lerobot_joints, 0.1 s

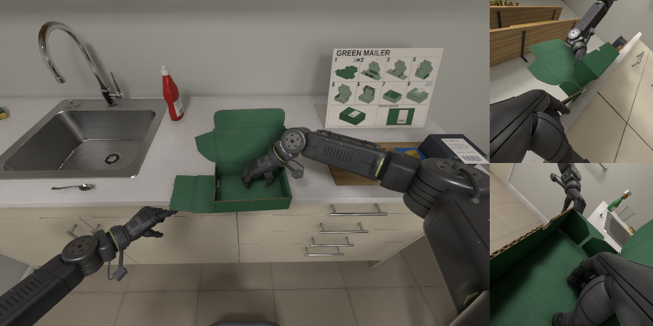R joints 72 32 -88 83 104 -54 -51, 512 -40 925, 1 1 -100, -4 100 0, 44, tips 12 11 104, 17 67 105, 3 68 105, -10 68 102, -23 70 92. L joints -23 55 -10 112 137 -20 -97, 405 225 886, 44 -44 -78, -55 56 -62, 59, tips 12 11 103, 13 -85 105, 5 -37 62, -9 -33 55, -18 -32 51. Torso joints 781. Base. Head 0 48. Camera 126 0 1450, 67 0 -74, 0 -100 0
{"right_j1.pos": 71.6, "right_j2.pos": 31.8, "right_j3.pos": -88.0, "right_j4.pos": 83.3, "right_j5.pos": 103.8, "right_j6.pos": -53.7, "right_j7.pos": -51.4, "right_grip.pos": 55, "right_thumb_x.pos": 12.3, "right_thumb_y.pos": 11.1, "right_thumb_z.pos": 104.3, "right_index_x.pos": 17.2, "right_index_y.pos": 67.5, "right_index_z.pos": 105.1, "right_middle_x.pos": 3.3, "right_middle_y.pos": 68.2, "right_middle_z.pos": 105.0, "right_ring_x.pos": -10.5, "right_ring_y.pos": 68.1, "right_ring_z.pos": 101.9, "right_little_x.pos": -23.4, "right_little_y.pos": 69.8, "right_little_z.pos": 92.0, "left_j1.pos": -22.9, "left_j2.pos": 55.2, "left_j3.pos": -9.7, "left_j4.pos": 111.8, "left_j5.pos": 136.6, "left_j6.pos": -20.4, "left_j7.pos": -97.3, "left_grip.pos": 73, "left_thumb_x.pos": 12.3, "left_thumb_y.pos": 10.7, "left_thumb_z.pos": 103.2, "left_index_x.pos": 12.6, "left_index_y.pos": -85.2, "left_index_z.pos": 105.0, "left_middle_x.pos": 5.0, "left_middle_y.pos": -36.6, "left_middle_z.pos": 62.1, "left_ring_x.pos": -8.7, "left_ring_y.pos": -33.4, "left_ring_z.pos": 55.3, "left_little_x.pos": -17.8, "left_little_y.pos": -32.3, "left_little_z.pos": 50.6, "t1.pos": 780.7, "forward.pos": 0.0, "left.pos": 0.0, "turn_left.pos": 0.0, "pan.pos": 0.0, "tilt.pos": 47.7}

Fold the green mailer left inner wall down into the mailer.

{"right_j1.pos": 70.0, "right_j2.pos": 31.3, "right_j3.pos": -88.0, "right_j4.pos": 81.6, "right_j5.pos": 104.3, "right_j6.pos": -53.0, "right_j7.pos": -53.5, "right_grip.pos": 36, "right_thumb_x.pos": 13.3, "right_thumb_y.pos": 20.1, "right_thumb_z.pos": 104.3, "right_index_x.pos": 17.6, "right_index_y.pos": 67.2, "right_index_z.pos": 105.4, "right_middle_x.pos": 2.6, "right_middle_y.pos": 69.7, "right_middle_z.pos": 105.9, "right_ring_x.pos": -10.4, "right_ring_y.pos": 68.3, "right_ring_z.pos": 101.9, "right_little_x.pos": -23.3, "right_little_y.pos": 69.6, "right_little_z.pos": 91.9, "left_j1.pos": -4.3, "left_j2.pos": 68.9, "left_j3.pos": -22.3, "left_j4.pos": 112.1, "left_j5.pos": 133.2, "left_j6.pos": -27.5, "left_j7.pos": -82.4, "left_grip.pos": 74, "left_thumb_x.pos": 12.3, "left_thumb_y.pos": 10.7, "left_thumb_z.pos": 103.3, "left_index_x.pos": 12.6, "left_index_y.pos": -90.2, "left_index_z.pos": 103.0, "left_middle_x.pos": 5.0, "left_middle_y.pos": -36.6, "left_middle_z.pos": 62.0, "left_ring_x.pos": -8.8, "left_ring_y.pos": -33.5, "left_ring_z.pos": 55.2, "left_little_x.pos": -17.4, "left_little_y.pos": -32.2, "left_little_z.pos": 50.5, "t1.pos": 779.5, "forward.pos": 0.0, "left.pos": -0.1, "turn_left.pos": 0.0, "pan.pos": 0.0, "tilt.pos": 47.7}
